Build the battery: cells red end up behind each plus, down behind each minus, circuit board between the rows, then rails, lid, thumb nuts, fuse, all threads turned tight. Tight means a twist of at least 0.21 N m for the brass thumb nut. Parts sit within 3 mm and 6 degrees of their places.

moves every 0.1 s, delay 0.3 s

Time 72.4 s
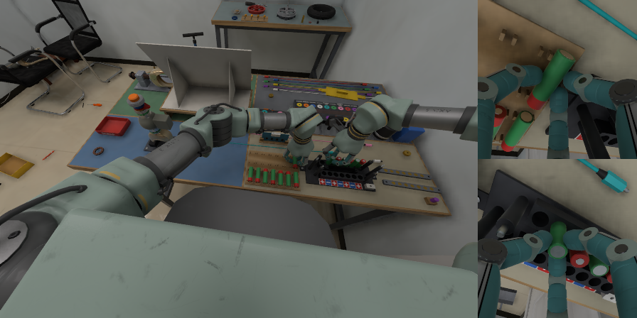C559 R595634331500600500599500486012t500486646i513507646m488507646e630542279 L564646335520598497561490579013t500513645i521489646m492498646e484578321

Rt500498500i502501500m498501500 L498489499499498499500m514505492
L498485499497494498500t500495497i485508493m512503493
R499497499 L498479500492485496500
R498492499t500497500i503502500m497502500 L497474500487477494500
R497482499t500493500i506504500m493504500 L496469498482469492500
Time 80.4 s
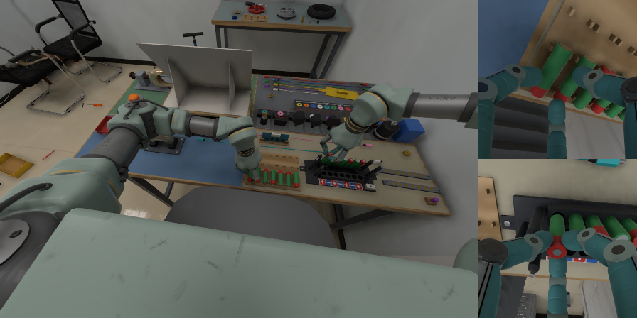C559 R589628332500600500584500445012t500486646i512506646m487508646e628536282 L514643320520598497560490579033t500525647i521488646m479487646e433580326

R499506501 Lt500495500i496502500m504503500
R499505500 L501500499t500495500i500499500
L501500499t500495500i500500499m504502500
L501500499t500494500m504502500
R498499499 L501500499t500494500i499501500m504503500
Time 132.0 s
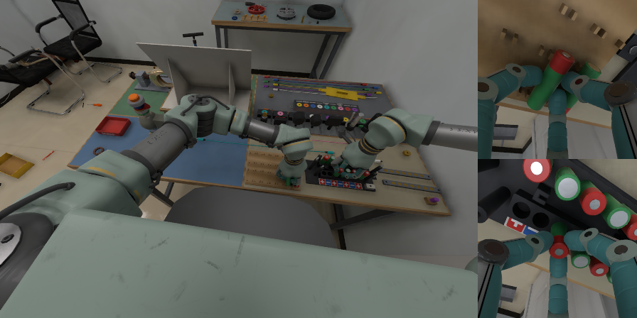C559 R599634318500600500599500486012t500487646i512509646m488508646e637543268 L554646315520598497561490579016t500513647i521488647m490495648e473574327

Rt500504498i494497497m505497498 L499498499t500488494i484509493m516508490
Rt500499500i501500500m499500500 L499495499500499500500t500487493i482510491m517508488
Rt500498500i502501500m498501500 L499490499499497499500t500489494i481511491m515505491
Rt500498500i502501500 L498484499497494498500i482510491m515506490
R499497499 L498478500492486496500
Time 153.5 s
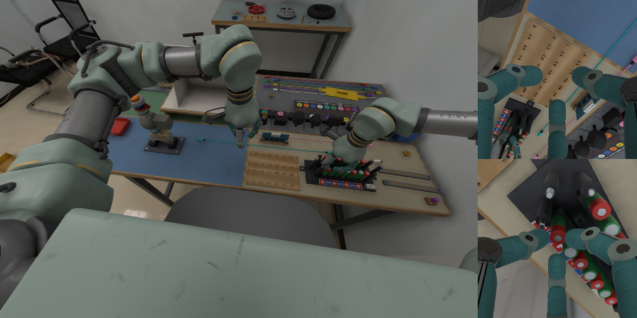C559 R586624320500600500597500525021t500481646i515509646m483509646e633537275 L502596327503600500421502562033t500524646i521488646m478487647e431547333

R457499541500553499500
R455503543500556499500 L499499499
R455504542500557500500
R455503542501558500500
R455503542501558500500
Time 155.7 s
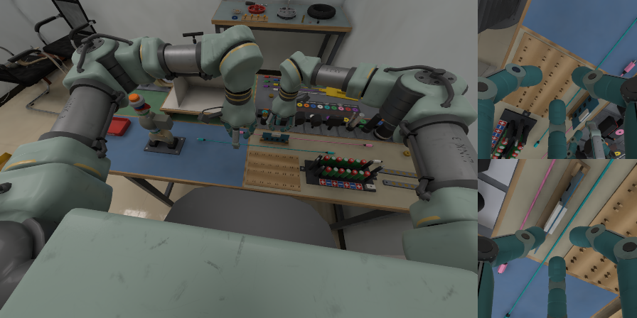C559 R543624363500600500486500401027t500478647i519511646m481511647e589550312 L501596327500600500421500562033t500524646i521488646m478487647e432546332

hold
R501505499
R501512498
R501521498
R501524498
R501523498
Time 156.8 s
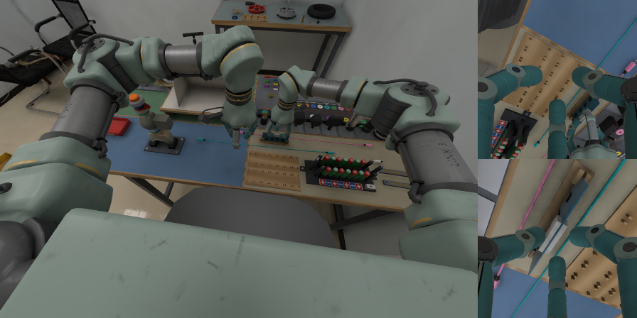C559 R543634363500600500486500401027t500478647i519511646m481511647e588556312 L501596327500600500421500562033t500524646i521488646m478487647e432546332

hold
Rt500504500i497498500m504498500
Rt500505500i496498500
Rt500505500i496498500m504498500
Rt500505500i496497500m505498500
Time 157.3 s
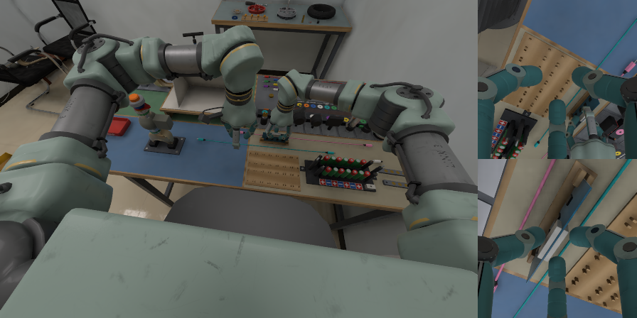C559 R543636363500600500486500401026t500479647i518511646m481511647e588558312 L501596327500600500421500562033t500524646i521488646m478487647e432546332

Rt500501500i496497500m505497500
Ri496497500m500499500
Ri495497499
Ri495496499
Rt500501499i497498499
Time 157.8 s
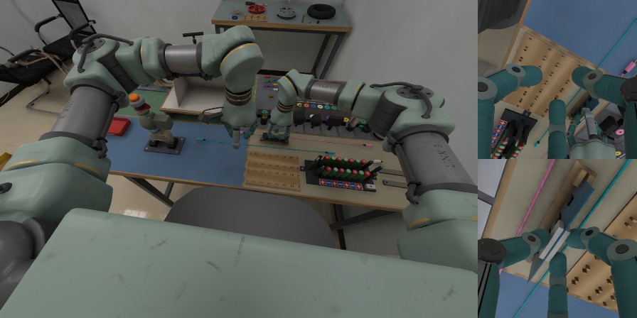C559 R543636363500600500486500401017t500483647i514509647m486509647e588558312 L501596327500600500421500562033t500524646i521488646m478487647e432546333

Rt500507497i494496497m508496497
Rt500512495i489493493m514492493
Rt500515493i485490490m517490490
Ri487489490m512491492
Rt500515493i490489493m508491495
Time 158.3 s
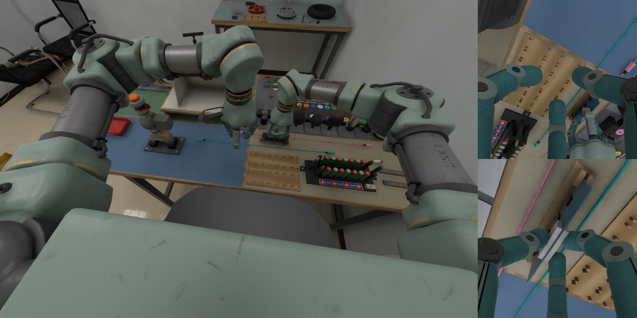C559 R543636363500600500486500401014t500483647i510507647m487508646e588558312 L501596327500600500421500562033t500524646i521488646m478487647e432546332

Rt500514493i491489493m507491495
Ri492489493m506490495
hold
hold
R500495498i493488493m506490495
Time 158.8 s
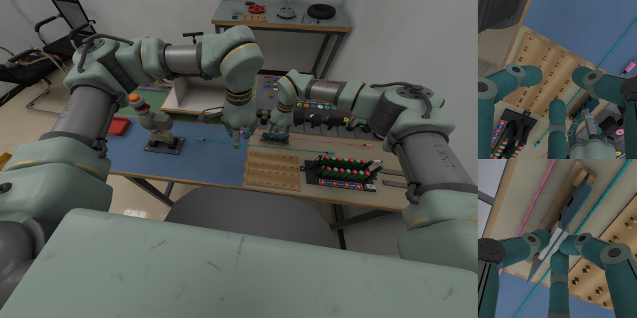C559 R543636363500600500486500401007t500484647i506506645m493506644e588558312 L501596327500600500421500562033t500524646i521488646m478487647e432546332

R500491498
R502483498
R505475496t500515493i493488494m505490495
R513465490
R523458483
R535456475t500515493i489491492m511492493
R544458469
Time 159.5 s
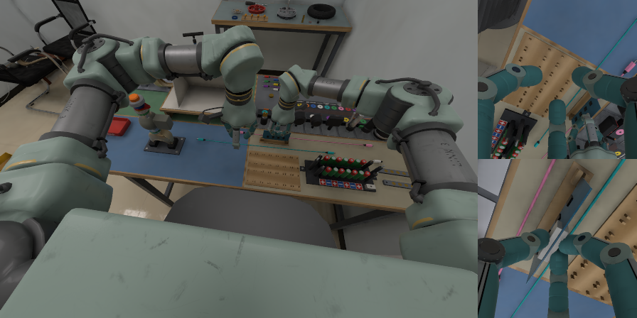C559 R544630362500600500486500401007t500483647i506506645m493506644e591552311 L501596327500600500421500562033t500524646i521488646m478487647e432546332

R551464464
R555472462
R557482460
R558490459
R559495459
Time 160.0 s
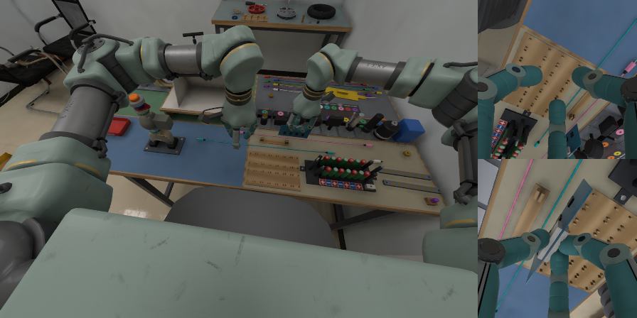C559 R563612350500600500486500401007t500484647i506506645m493506644e613540297 L501596327500600500421500562033t500524646i521488646m478487647e432546333

R559498459
R558499460
R554502461
R544508469e521504460
R531515477e513506473
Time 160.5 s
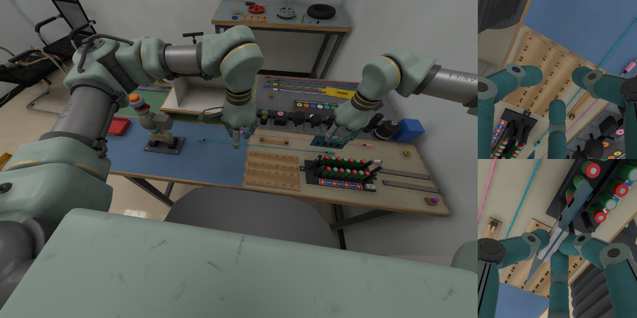C559 R590609332500600500486500401007t500484647i506506645m493506644e634539273 L501596327500600500421500562033t500524646i521488646m478487647e432546333

R516518488
R505517494
R500510499
hold
Ri489489491m509491493
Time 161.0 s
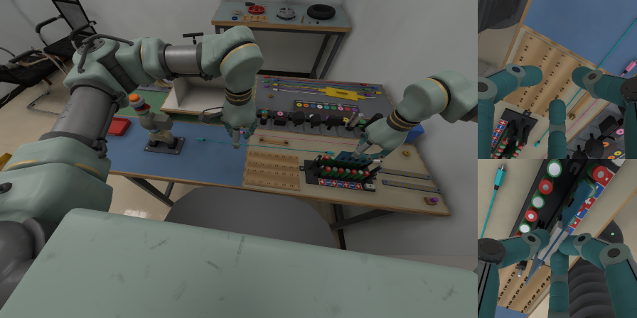C559 R606614321500600500486500401007t500484647i506506645m493506644e640541261 L501597327500600500421500562033t500524646i521488646m478487647e431546333

hold
hold
hold
hold
R498498500
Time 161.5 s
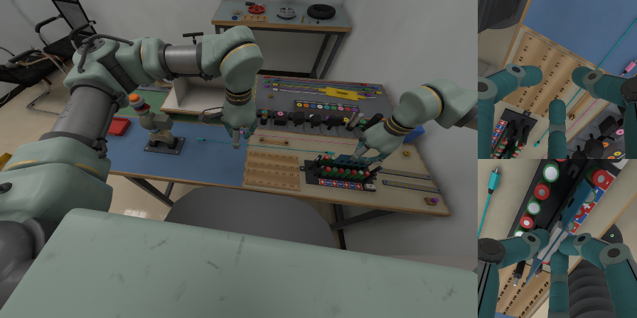C559 R606617321500600500486500401007t500484647i506506645m493506644e640542261 L501597327500600500421500562033t500524646i521488646m478487647e432546333

R497498500
hold
hold
hold
R499503499501500498500
R498508500503499497500
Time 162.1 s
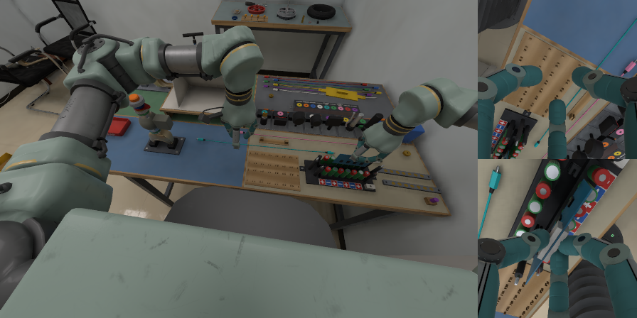C559 R606617321500600500486500401007t500484647i506506645m493506644e640542261 L501597327500600500421500562033t500524646i521488646m478487647e432546333

R497514500504499495500
R497516500504499494500
R498518499503499495500
R498516499503499496500
R499513499
R499509499
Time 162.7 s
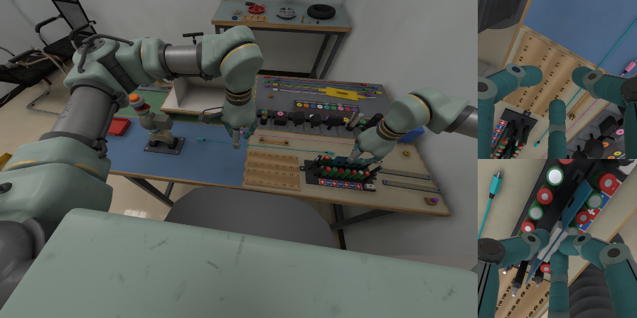C559 R605622322506600504487505401007t500484647i506506645m493506644e639545263 L501597327500600500421500562033t500524646i521488646m478487647e432546333

R498506499i490489492m508490493
R498504499
R497501500
R498500499500500501500
R499500499500500503500
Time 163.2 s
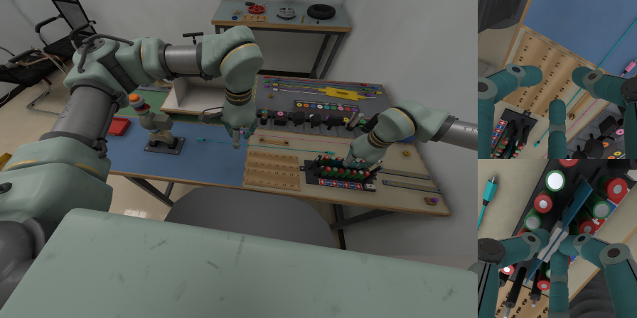C559 R605628322509599506488507401007t500483647i506506645m493506644e639547263 L501597327500600500421500562033t500524646i521488646m478487647e432546333

R501501499501500504500
R501501499501500505500
R501502498501500504500
R501502498501500503500
R501502499501500502500
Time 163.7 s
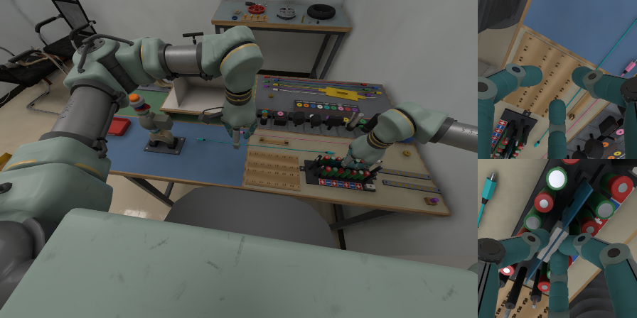C559 R605629322506600506487507401007t500483647i506506645m493506644e639548262 L501597327500600500421500562033t500524646i521488646m478487647e432546333

hold
hold
R499499499i491488492
hold
hold
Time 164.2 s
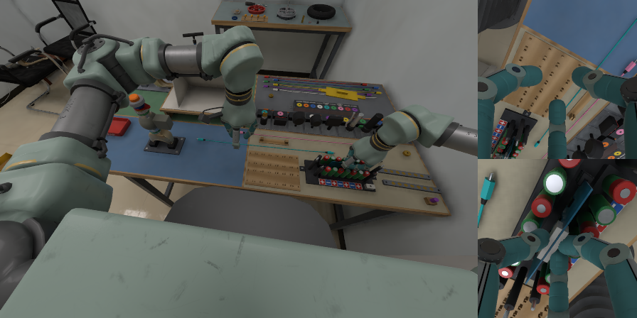C559 R606631322501600508487508401007t500483647i506506645m493506644e640549260 L501597327500600500421500562033t500524646i521488646m478487647e432546333

hold
Rt500511495i492492494m506493496
R499498499t500504498i497497498m502497498
Rt500499500i501500500m499500500
Rt500498500i502501500m498501500
Rt500497500i503502500m497502500
hold
Ri502501500
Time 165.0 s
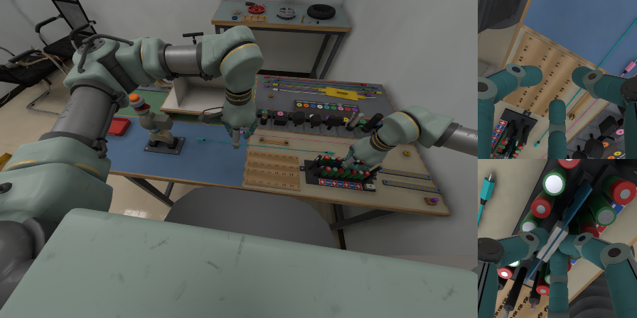C559 R606631322501600508487508401010t500481647i507507645m492507644e640549260 L501597327500600500421500562033t500524646i521488646m478487647e432546333

hold
hold
R499498499
hold
R499497499
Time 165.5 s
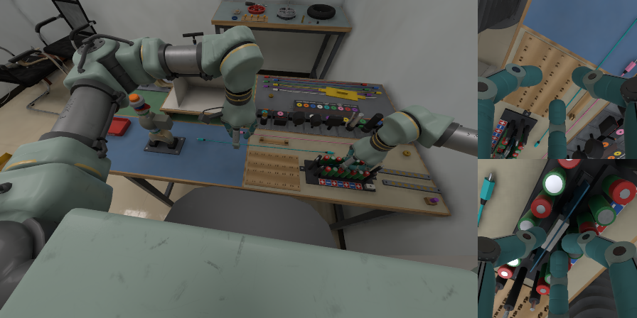C559 R606631322501600508487508401015t500479647i509508645m490508644e640549260 L501597327500600500421500562033t500524646i521488646m478487647e432546333

R499495499
R499490499
R499484499i501500500
R499476499t500502500i504501501m497500501
R499470499i505501501m496501501
R499471499i505501502m496501502
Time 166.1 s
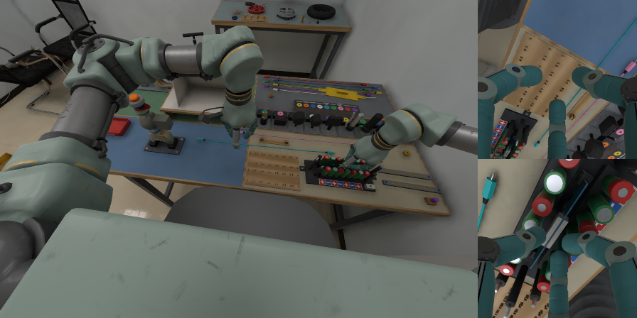C559 R606628321501600508487508401015t500479647i510508645m489508644e641548259 L501597327500600500421500562033t500524646i521488646m478487647e432546333

R499478499m497501502
R498487499
Ri501500500m499500500
Rm499500500
hold
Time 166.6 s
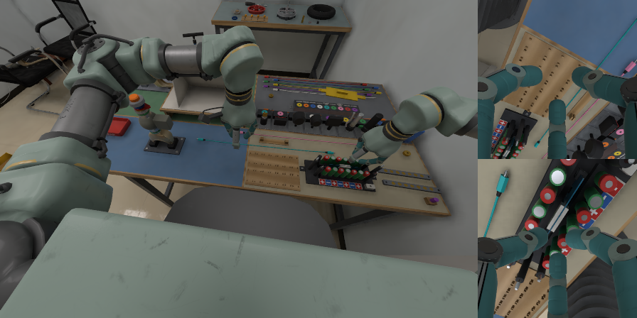C559 R606618322501600508487508401020t500481647i515509647m485509647e641544258 L501597327500600500421500562033t500524646i521488646m478487647e432546333

Ri501500500
hold
hold
Rt500499500i502501501m498501501
Rt500486504i512507504m487507504
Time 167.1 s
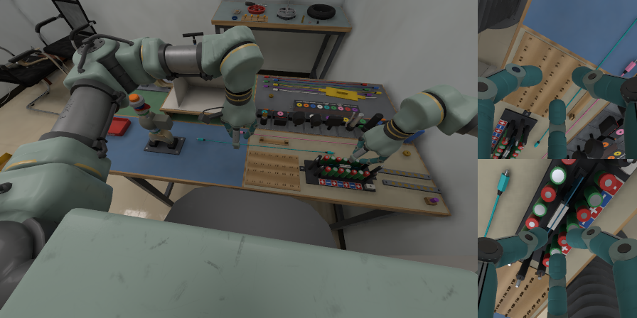C559 R606617321501600508487508401021t500481647i516509647m484509647e641544258 L501597327500600500421500562033t500524646i521488646m478487647e432546333

Rt500464506i532518506m468518506
Rt500449501i546527501m454527501
Rt500452496i544525496m456525496
Rt500468494
Ri514508495
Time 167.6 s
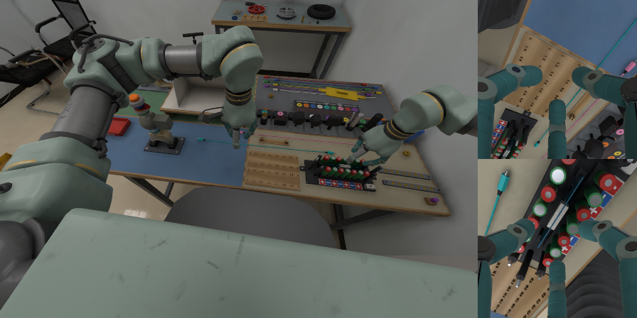C559 R606618322501600508487508401083t500449653i542524653m458524653e641544258 L501597327500600500421500562033t500524646i521488646m478487647e432546333

Rt500494498m495503498
hold
R501498499t500507500i495497500m505497500
R506499499t500513500i490494500m510494500
R512499499499501500500i490494500
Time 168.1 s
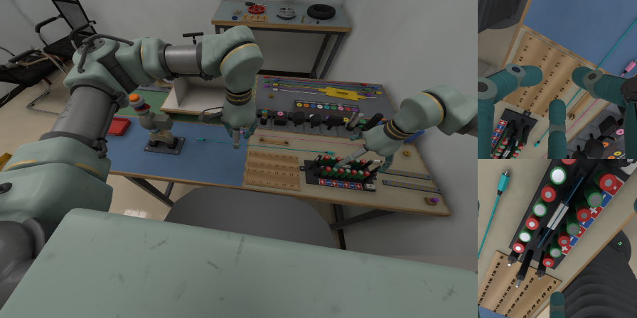C559 R606618322501600508487508401142t500417647i571541647m429541647e641544258 L501597327500600500421500562033t500524646i521488646m478487647e432546333

R518500499t500509499i491495499m509495499
R522500498499501500500t500506499i491495499m509495499e501498496
R524501498t500506500i490495500m509495500
R525500498t500506500i489494500m510495500
R525501498499501500500t500507500i489494500m511494500
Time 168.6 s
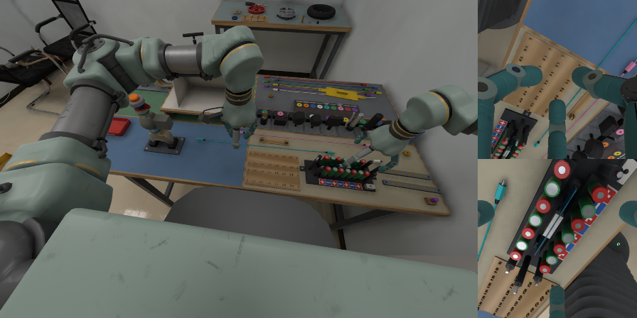C559 R612618321501600506486506401116t500433647i557533647m443533647e642544255 L501597327500600500421500562033t500524646i521488646m478487647e432546333

R526500498t500507500i490494500m510494500
R525501498t500508500i490494499m510494500
R525500498t500508500i490494495m510494496
R525500498499501500500t500509500i490494491m510494492
R525500498t500509500i488493487m511494488
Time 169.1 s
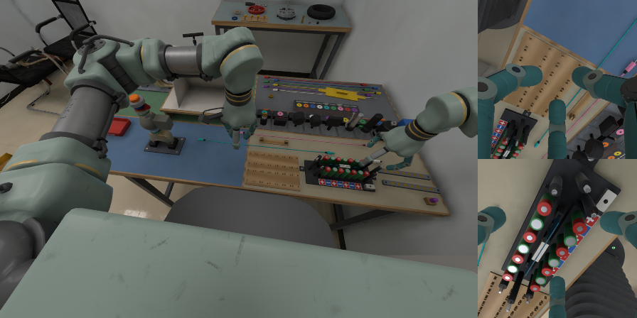C559 R623619321500600505485505401090t500442647i543525646m456525647e643544252 L501597327500600500421500562033t500524646i521488646m478487647e432547333

R525501499t500511497i491495491m510494490
R525501499t500512492i496498494m504498494
R525500499499501499500t500512489i498499498m503498497
R525500498t500512489
R525500498499501500500t500507498i496498499m502499499
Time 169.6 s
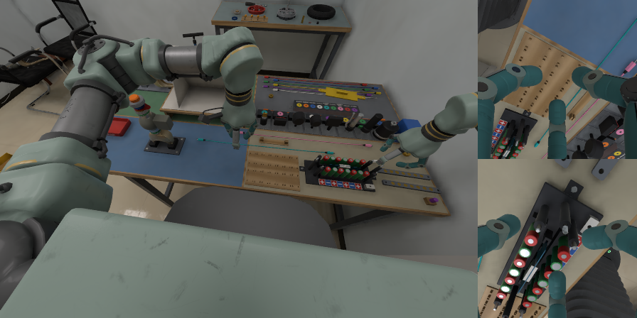C559 R635620321500600504484504401055t500456645i527516634m472516635e644545250 L501597327500600500421500562033t500524646i521488646m478487647e431546333

R525502498t500497503i499499500
R524504499t500498501
R523507499t500502496
R522509499499501499500t500503496m501499500
R522510498t500503498i496498499m504498498
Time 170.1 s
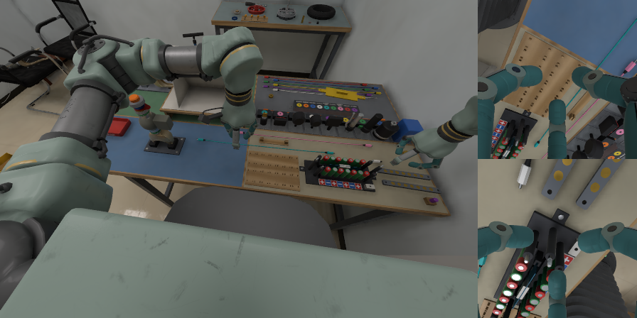C559 R648622320500600503483503401046t500466638i525514632m474515633e644546250 L501597327500600500421500562033t500524646i521488646m478487647e431547333

R521511498499501500500t500499499i499500500m501500500
R521512498t500502498i497498498m503498498
R520513498500501500500t500501499i502501501m498501501
R520514498
R519515498
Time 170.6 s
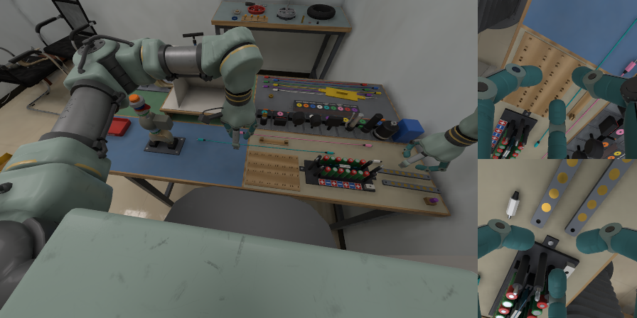C559 R659628320499600501482501402041t500469633i523513632m476514632e643548253 L501597327500600500421500562033t500524646i521488646m478487647e431547333

R518515499499500499500
R518516499
R517515498499501500500
R515513498
R511509498
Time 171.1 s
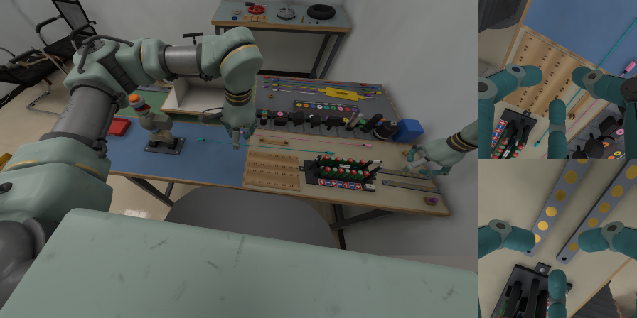C559 R668634320500600501481501402042t500470633i525514633m475514633e641552257 L501597327500600500421500562033t500524646i521488646m478487647e431547333

R506505499
R502501499
hold
hold
hold
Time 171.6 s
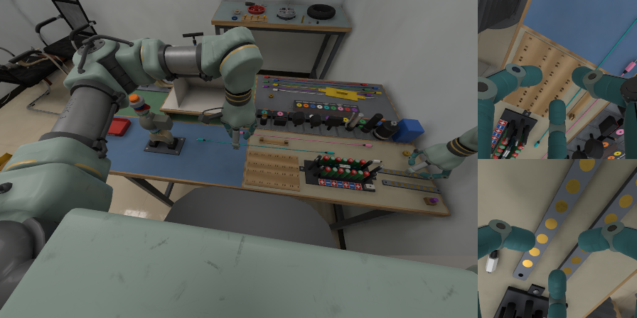C559 R674640319499600500480500402042t500470633i525514633m475514633e639557262 L501597327500600500421500562033t500524646i521488646m478487647e431546333

hold
hold
R498498498
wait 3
R499504499
R499511499
R499519499500499500500
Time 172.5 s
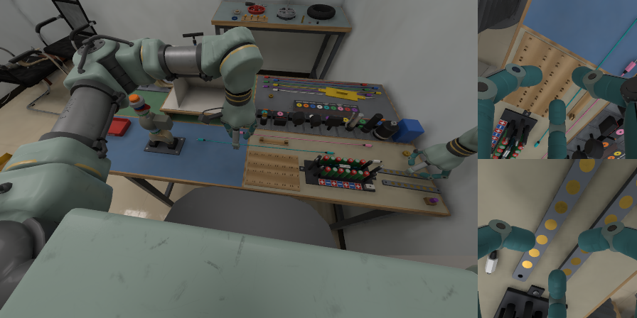C559 R674640319500600500481500402042t500470633i525514633m475514633e639557262 L501597327500600500421500562033t500524646i521488646m478487647e431546333

R499523499
R499522499
R498518499
R498511499
R498505498
